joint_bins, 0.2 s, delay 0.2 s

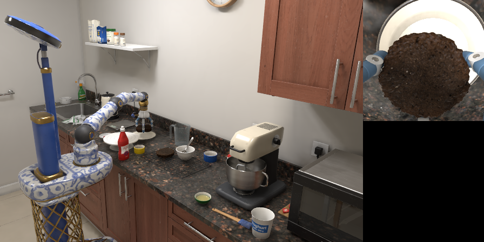R joints -27 66 -15 34 14 82 -32, 656 245 74, -1 -1 -100, 64 77 -1, 99, tips 0 -58 147, 49 28 146, -50 29 146. Torso joints 576. Base. Camera -673 -1634 871, 64 70 -31, 74 -67 1

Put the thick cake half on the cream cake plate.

128 128 128 128 128 128 128 172 128 128 128 128 128 128 128 128 128 128 128 128 128
